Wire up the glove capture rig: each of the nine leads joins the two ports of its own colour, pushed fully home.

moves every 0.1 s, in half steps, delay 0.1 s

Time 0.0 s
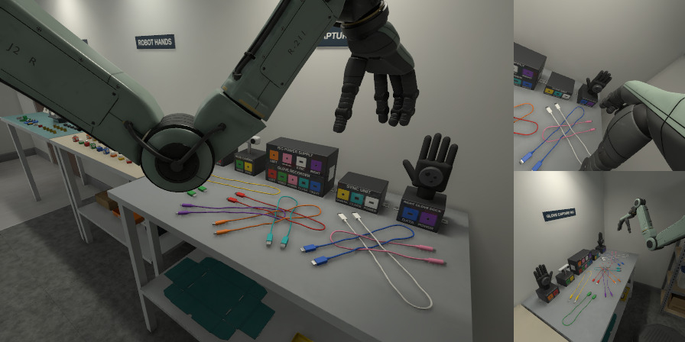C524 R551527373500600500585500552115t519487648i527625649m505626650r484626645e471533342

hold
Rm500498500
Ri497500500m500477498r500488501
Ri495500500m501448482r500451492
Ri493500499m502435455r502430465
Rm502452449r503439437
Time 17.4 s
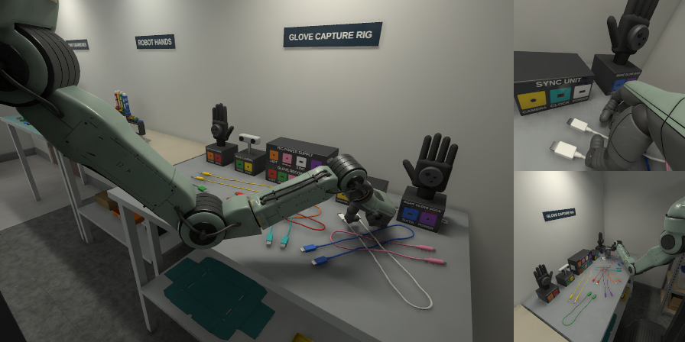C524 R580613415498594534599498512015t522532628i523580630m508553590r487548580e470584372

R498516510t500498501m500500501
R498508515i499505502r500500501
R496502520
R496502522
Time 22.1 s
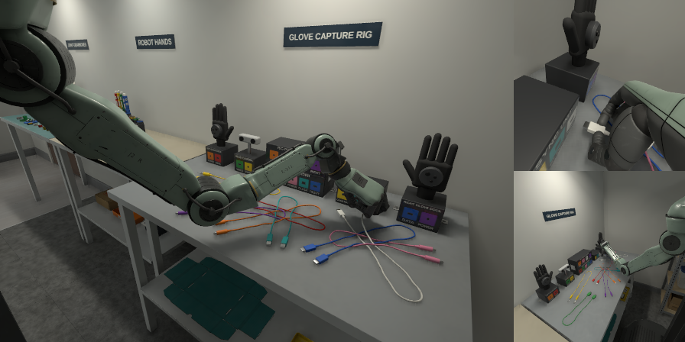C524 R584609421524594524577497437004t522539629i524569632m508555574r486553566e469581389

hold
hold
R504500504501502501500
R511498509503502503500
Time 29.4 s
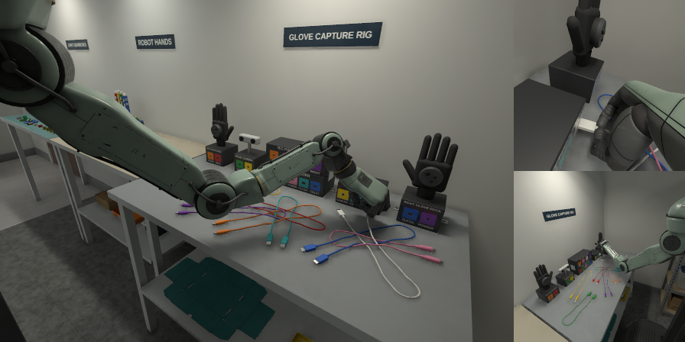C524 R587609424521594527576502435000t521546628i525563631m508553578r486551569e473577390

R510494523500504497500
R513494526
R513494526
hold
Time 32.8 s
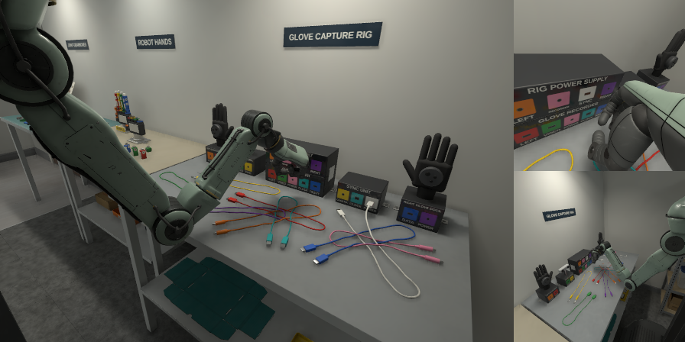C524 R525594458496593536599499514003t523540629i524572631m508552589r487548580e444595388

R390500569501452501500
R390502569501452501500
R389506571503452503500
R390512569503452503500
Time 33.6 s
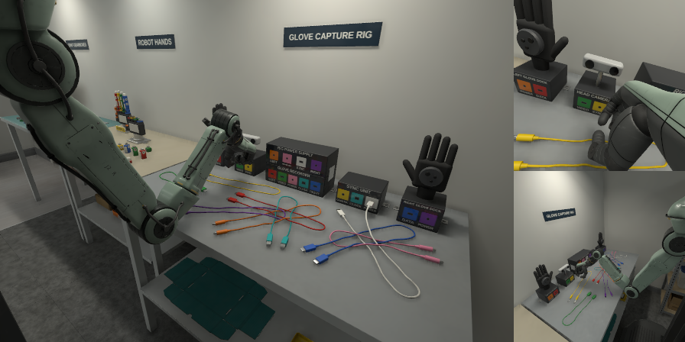C524 R476598487472593525565499576003t523540629i524572631m508552589r487548580e432598393

R421534550503466503500
R443532538501474501500
R465524524501484501500
R482518510
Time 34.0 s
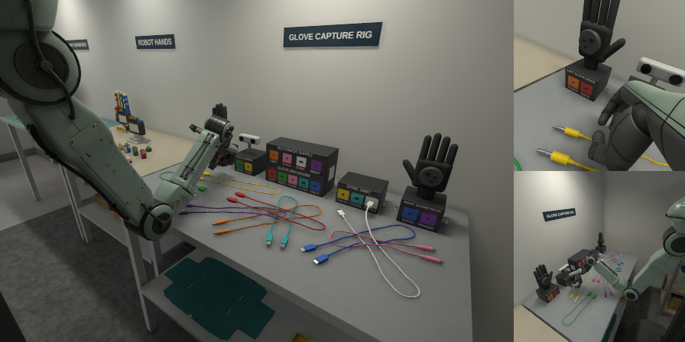C524 R458605498466592517543499590003t523540629i524572631m508552589r487548580e429597396

hold
hold
R501500501
hold
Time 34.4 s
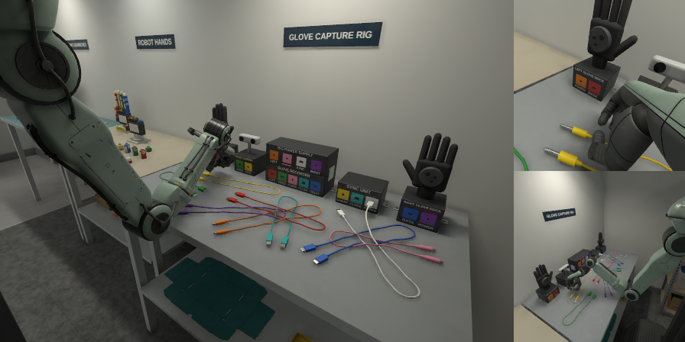C524 R455607499465592517541499591003t523540629i524572631m508552589r487548580e428598395

hold
hold
R499510499t500496500i500504500
R499522499t499494500i499506500
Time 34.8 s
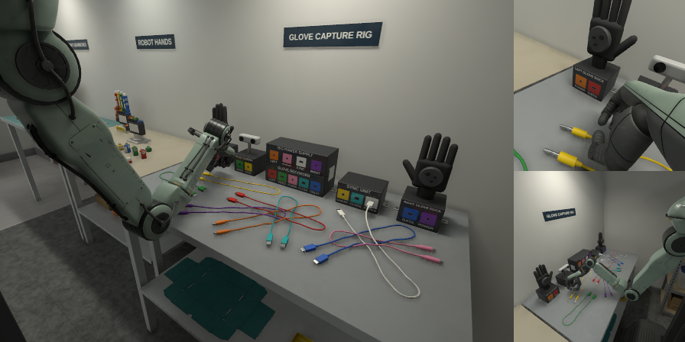C524 R456607499465592517541499591003t523540629i524572631m508552589r487548580e428598395

R499530499t500494500
R499532499
R499528499t500499500
R499522501
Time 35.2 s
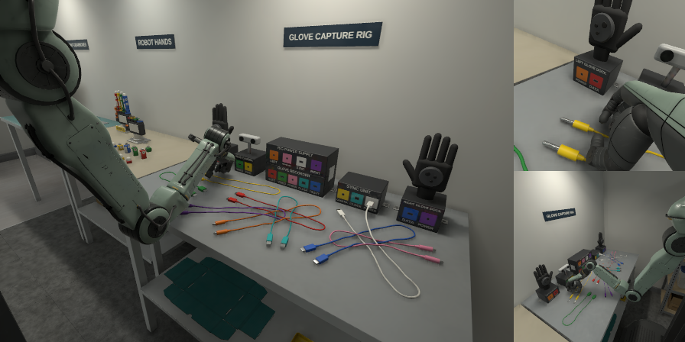C524 R455614499465592517541499591012t522534629i523578631m508552589r487548580e427599393

R493516504
R487510506
R483504508
R480500507
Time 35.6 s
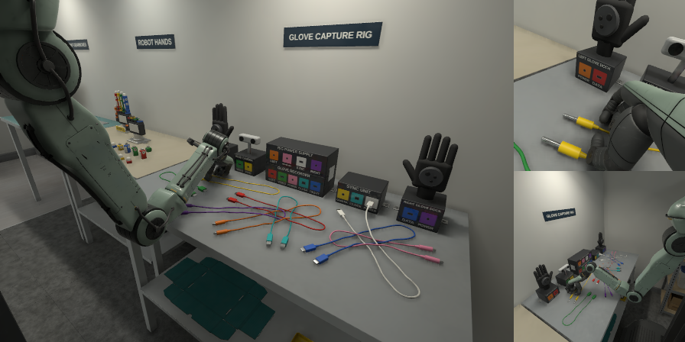C524 R453617500465592517541499591012t522535629i523578631m508552589r487548580e426599392

R478500509
R478502509
R483502508
R488502505
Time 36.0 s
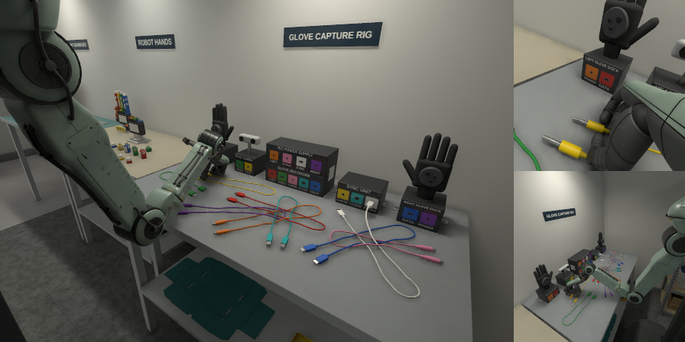C524 R449617502465592517541499591012t522535628i523578631m508552589r487548580e424600392

hold
Rt501499501
R499502501
hold
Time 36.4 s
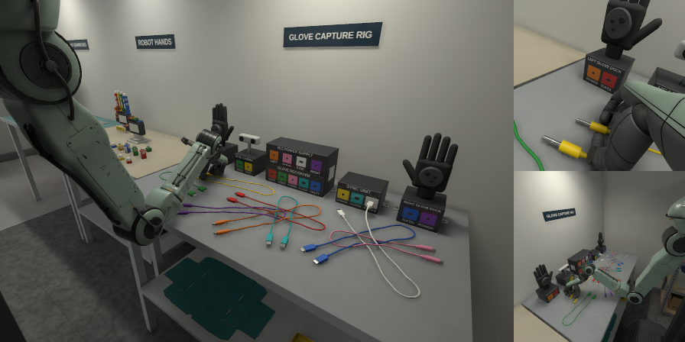C524 R448617502465592517541499591012t522535628i523578631m508552589r487548580e424600392

hold
Rt500501500i500498500
Rt500505500i501495500
hold
Ri501495500
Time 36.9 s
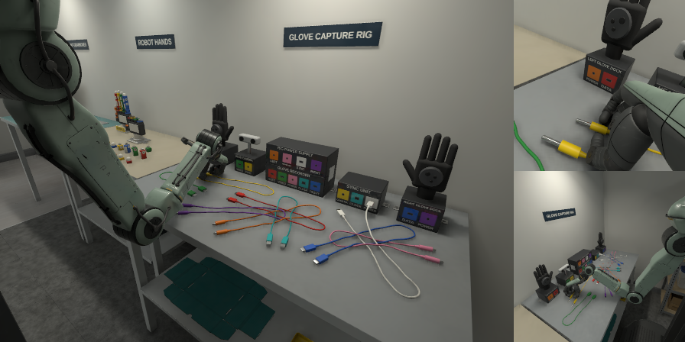C524 R448617502465592517541499591010t522535629i523576631m508552589r487548580e424600393

Ri501495500
Ri500495500
Rt499502500i500495500
Rt499503500i500495500
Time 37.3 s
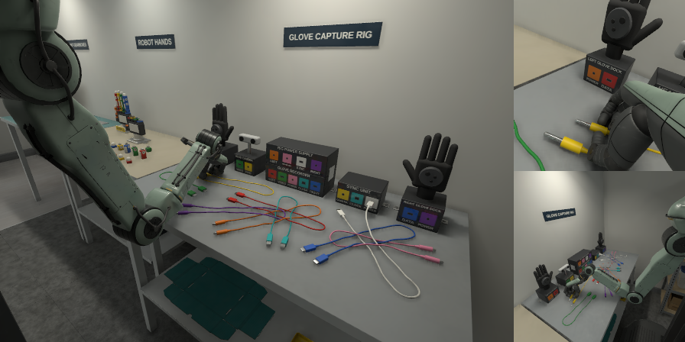C524 R448617502465592517541499591003t523539629i525570631m508552589r487548580e424600392

Rt500500499i500499500
Rt500506498i501494497m500500499r500500498
Rt501511495i502489494m500500496r500500496
Rt502514494i503486492
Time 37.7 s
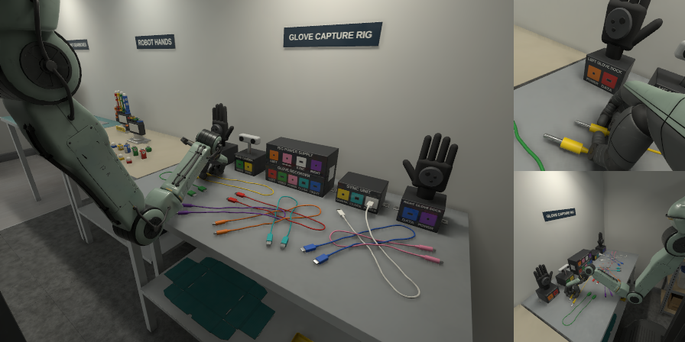C524 R448617502465592517541499591002t522539628i524568631m508552589r487548579e424600392

Rm500500496r500500496
Rt501510496i502491495m500500496r500500497
Rt501509497i500492496m500500496r500500497
Rt501510496i500491495m500500496r500501497
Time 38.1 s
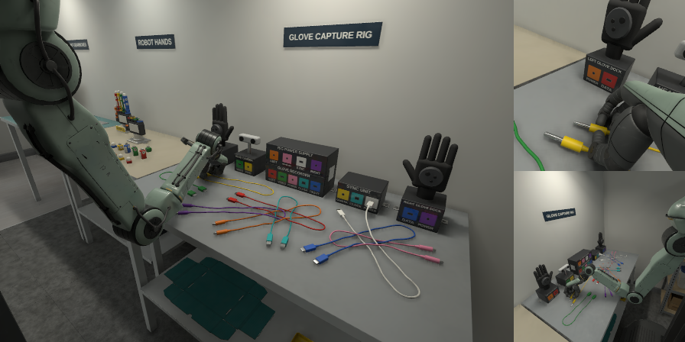C524 R448617502465592517541499591000t523540628i527566630m508552584r487548574e424600392

Rt501511495i501490494m500500496r500501497
Rt501513494i501488493m500500496r500501497
Rt502516492i502485491r500501497
R501496499t502520490i503482489m500501498
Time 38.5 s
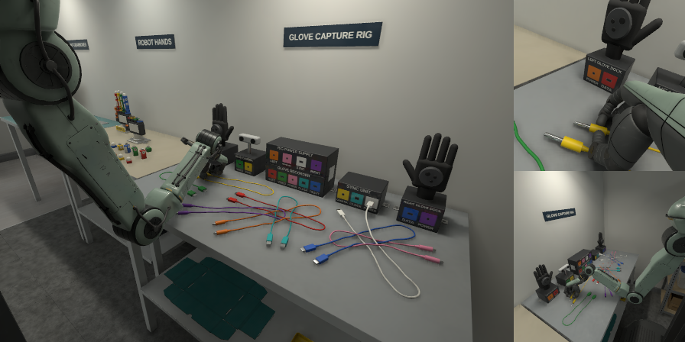C524 R448617502465592517541499591000t522540628i526566630m508553579r487550571e424600392

R503486497t503521489i504482488m500501498r500501498
R507470496500508500500t502517492i503485491m500501498r500501498
R513458494500520500500t501513494i502488493m500501498
R522448488500536500500t501511495i502489494r500502499
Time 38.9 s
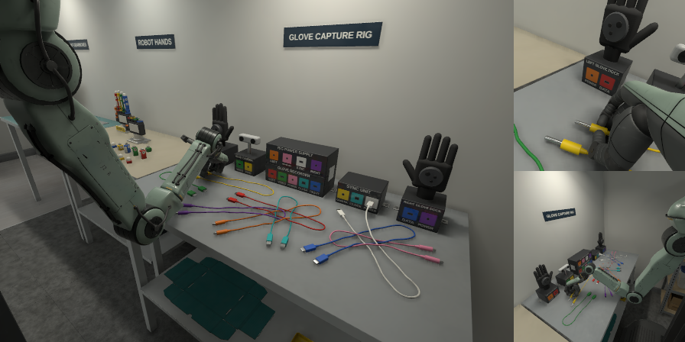C524 R448614502465592518543499590000t522541629i525566631m508554576r487551568e424599393

R531442483500552500500t502513494i503488493r500501500
R537450478500568500500t502515493i503486492
R539462478500578500500t502517491i502484490m500500501
R541478477499582501500t503519490i500483489
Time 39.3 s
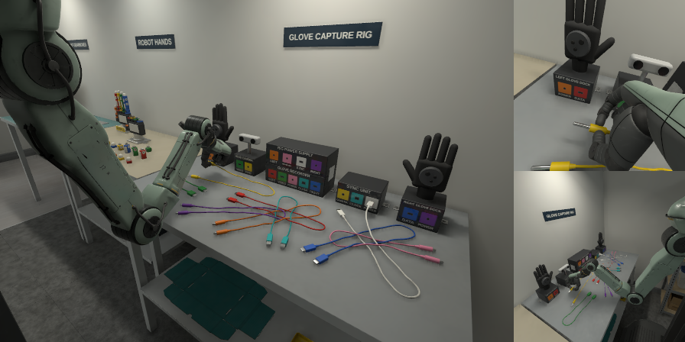C524 R455602499474592530574499568000t522541629i528566631m508554575r487552567e422600393

R544490477497584500500t504521488i503481487
R544498477497584500500
R542502478499584499500
R542510478499584499500t504521489
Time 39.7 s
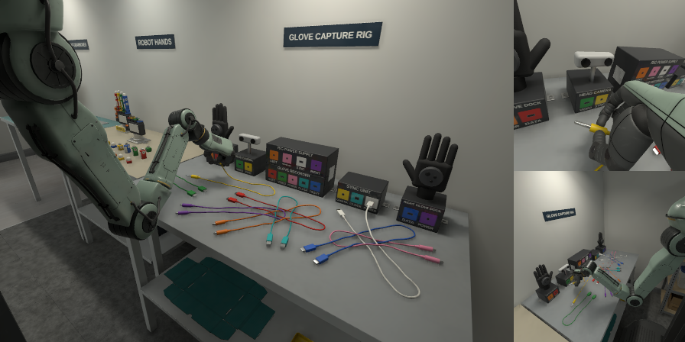C524 R466599494495592539599500511000t521541629i525566631m508554576r487552567e418599397

R542516481497582500500
R537524488497570500500
R534528496497556500500
R527530503497536500500
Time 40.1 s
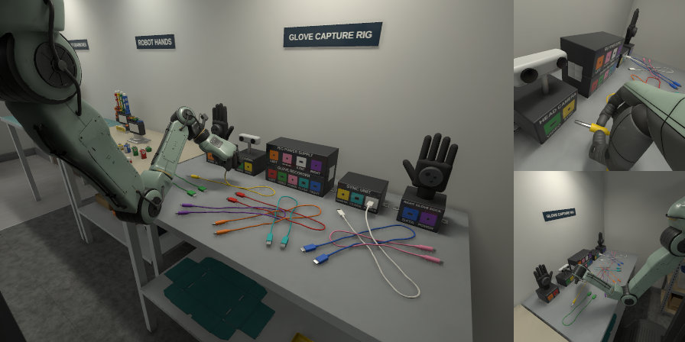C524 R475602490518592535589500454000t521541629i525566631m508554576r487552567e419594408

R519526507500520500500
R512520505500510500500
R507514505t504519490i504482489
Rt503515493i502486492m500500499r500500499
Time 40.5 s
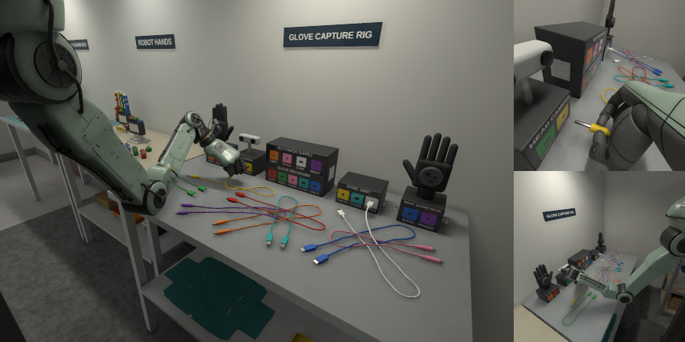C524 R480608490524592530578500437000t521541629i525566631m508554576r487552567e421591413

Rt503511495i502490495m500500498
Rt502510496m500500499
R500500500t502510495
Rm500500501r500500501
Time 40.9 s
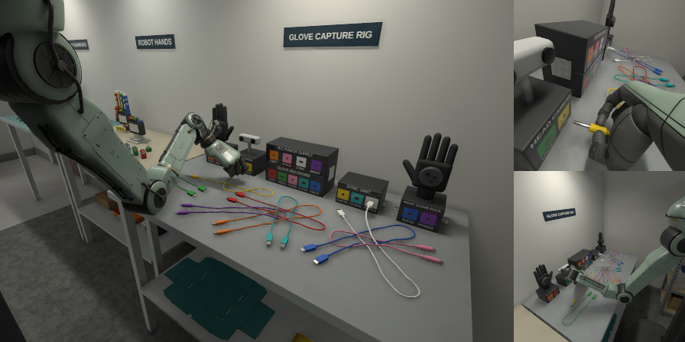C524 R481609491524592530578500437000t522541629i526566631m508554574r487552566e421591413

hold
R504500504
R510500508499502501500
R516502512
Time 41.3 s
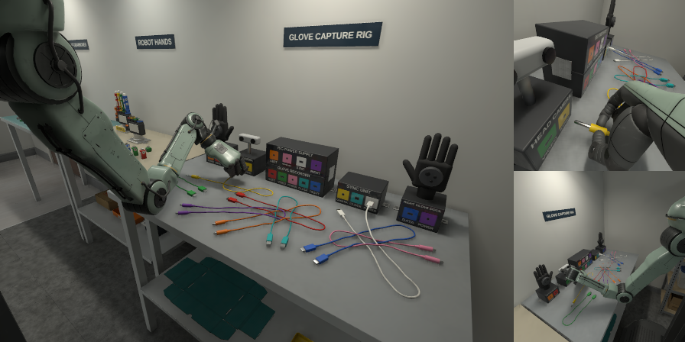C524 R481609491524592530578500437000t522541629i525566631m508554575r487552567e421591413

R519502515499502501500
R516502515499502501500
R512500513
R508500509
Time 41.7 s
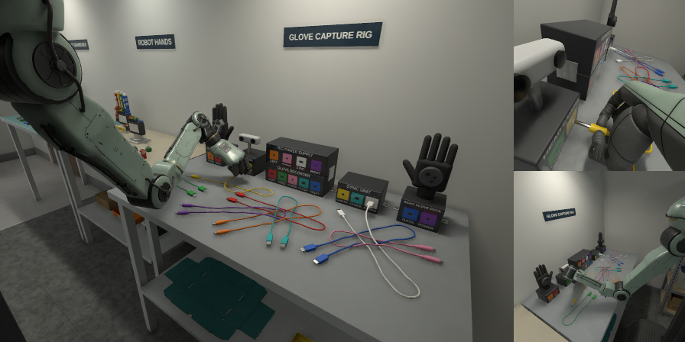C524 R485609494524593528577500436000t522541629i525566631m508554575r487552567e423588417

R505500506500500500500
R504500504
hold
R500500500
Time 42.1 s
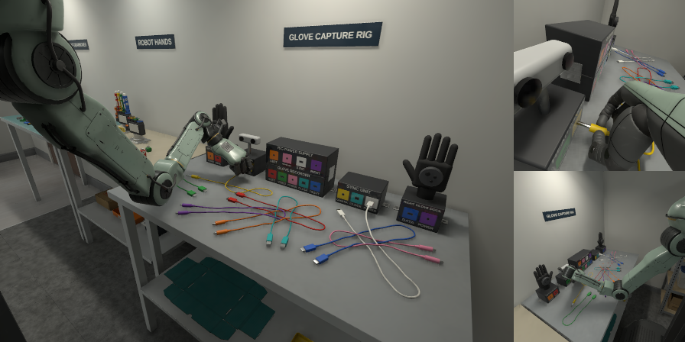C524 R486609496524593528577500436000t522541629i525566631m508554575r487552567e424587418

hold
Rt502511495
R503500503t502513494i502488493
R505500506
R508500512
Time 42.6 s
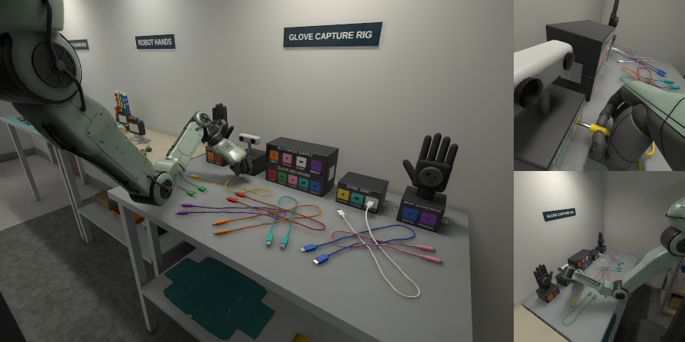C524 R486609496524593528577500436000t522541629i525566631m508554575r487552567e424587419

R511500515t503514493i502487492
R513500518500502500500t504516492i502485491
R514500522500504500500t505519490i503482489
R513502521500506500500t505522488i503480487
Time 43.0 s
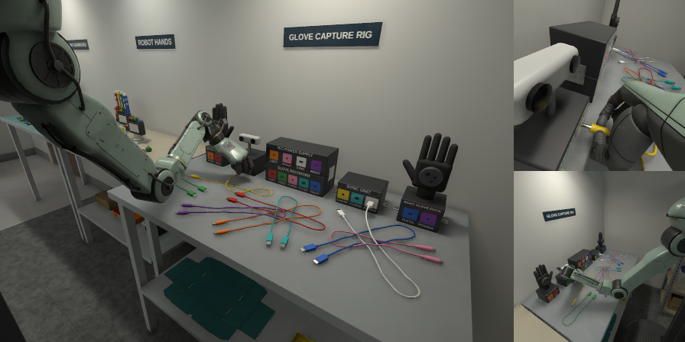C524 R487609498524593528576500435000t521541629i526566631m508554575r487552567e425585421

R513502521500506500500t505523487i503478485
R514502522500506500500t507525485i505476483
R516502524500508500500t507525486
R512502519499508501500
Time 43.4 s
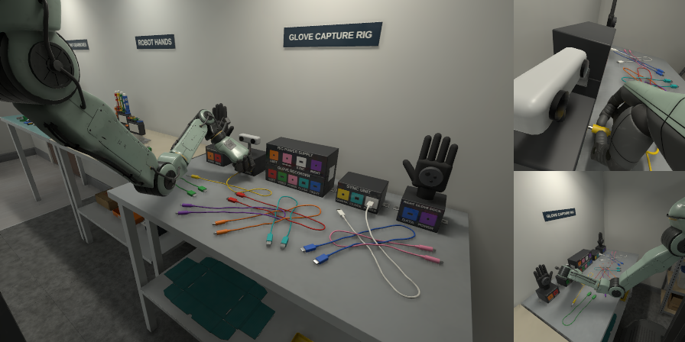C524 R489609501526593527573500432000t519542628i525566631m508554575r487552567e426582425

R509502516
R509504513501502501500
hold
R509504513500500500500
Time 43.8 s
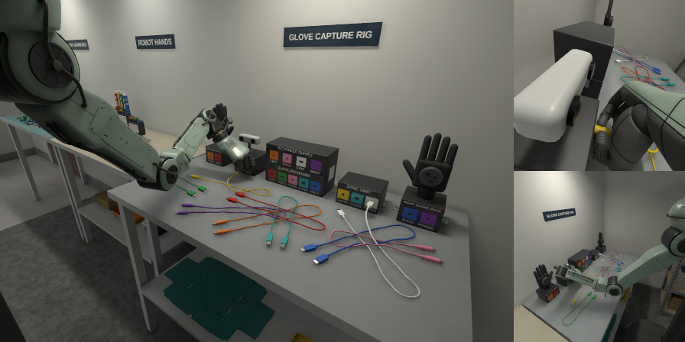C524 R490609502526593526570500429000t518542628i525566631m508554575r487552567e427579427

hold
Rt507522488i505479486
R507504510t503509496i502490495
R503504506t500499500i500499500
R500504503i500501500
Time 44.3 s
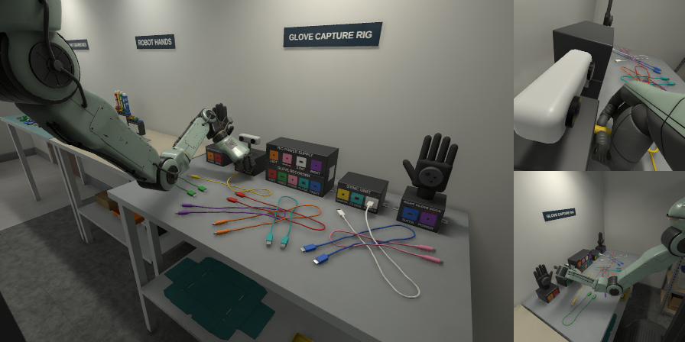C524 R490609502527593526570500429000t517542628i525567631m508554575r487552567e427579427

R499504499t500499500
R497504497t501499500i500501500
Rt501498500i500502500
Rt501494500i499507500m500499503r500499502
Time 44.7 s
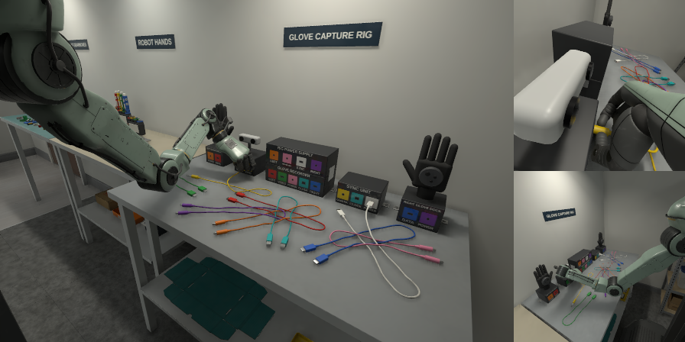C524 R490609502526593526570500429003t518540628i524568631m508554575r487552567e427580426

Rt503493500i499510499m500498508r500497507
Rt504495501i499507500m500498510r500497508
Rt503500501i500502500m500499509r500498508
R499496499t502503501m500500506r500499506
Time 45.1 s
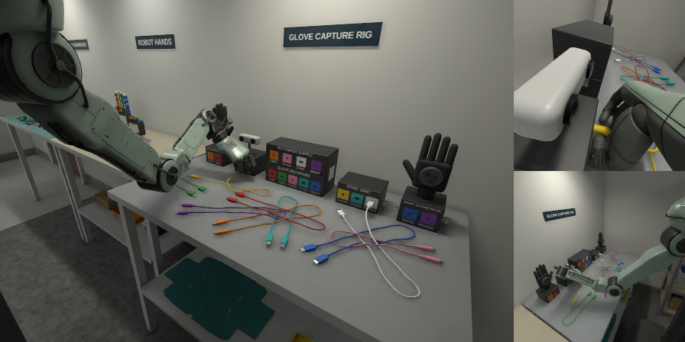C524 R489609502526593525570500429012t521533628i523577631m508552584r487549574e427580426

R496490496t501504500m500501504
R495484494
R493480493t500501500r500500501
R496480493
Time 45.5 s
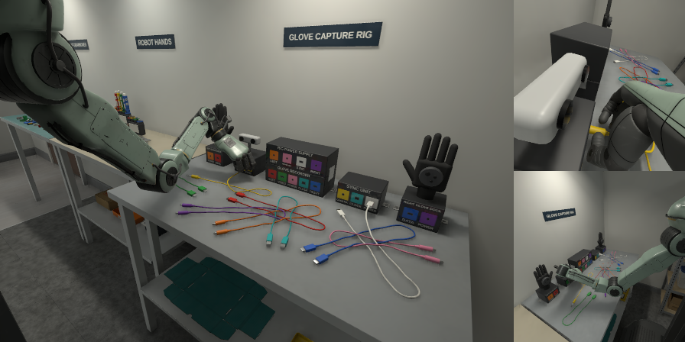C524 R488607501526593526570500429008t522537629i524576631m508553589r487548579e426580426

R497484494
R499490496
hold
R500500500
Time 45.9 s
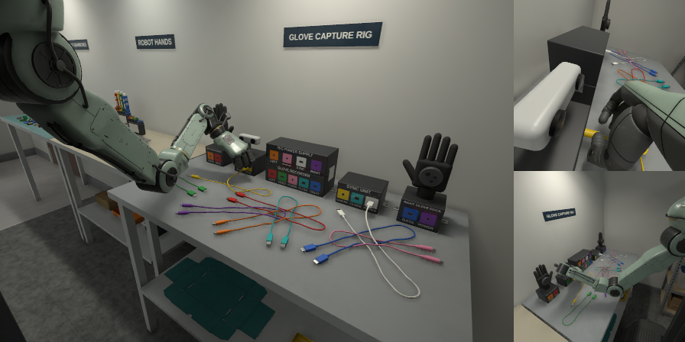C524 R488604500526593526570500429009t522537629i524576631m508553589r487548579e426581426

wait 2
R500502500
Re500496497
Re499488496
Re499482493
Re498478491
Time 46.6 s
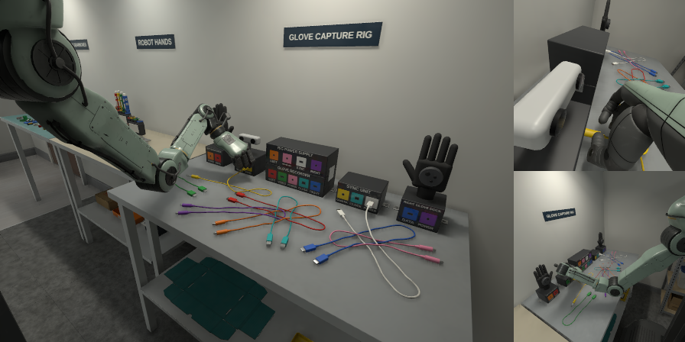C524 R488604500526593525570500429009t522537629i524576631m508553589r487548579e426579426

Re498474491
Re498470491
Re498468491
Re498468491
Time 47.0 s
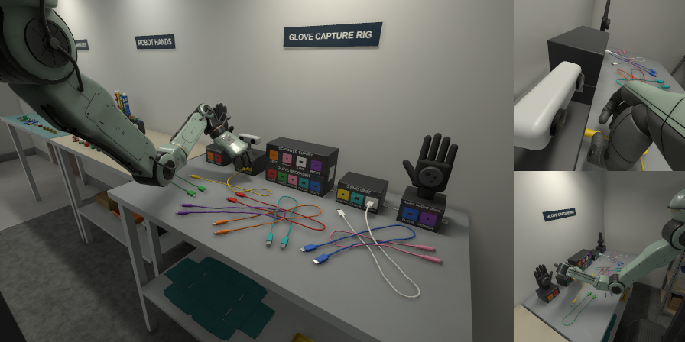C524 R488604500526593525570500429009t522537629i524576631m508553589r487548579e426574424

Re498468491
Re499466493
Re497466494
Re499470496
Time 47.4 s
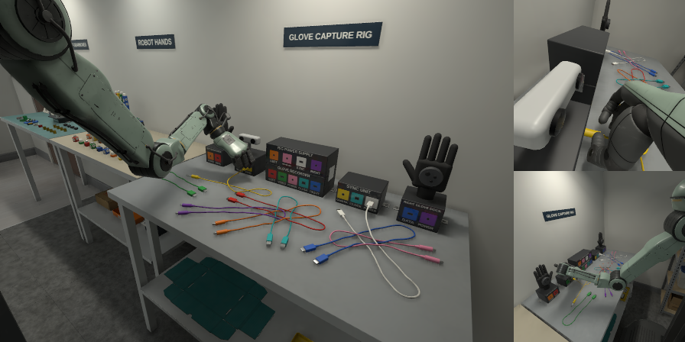C524 R488604500526593525570500429009t522537629i524576631m508553589r487548579e425566422

Re499476496
R500498500e500482497
Re499488499
hold
